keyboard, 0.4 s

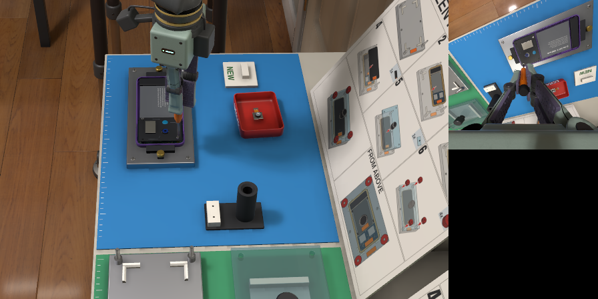R -32 745 809, 0 100 0, 28 0 96, 9. Camera 851, 3 72 69, 100 -5 0

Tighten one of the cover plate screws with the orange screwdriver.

> f2 q18 x9
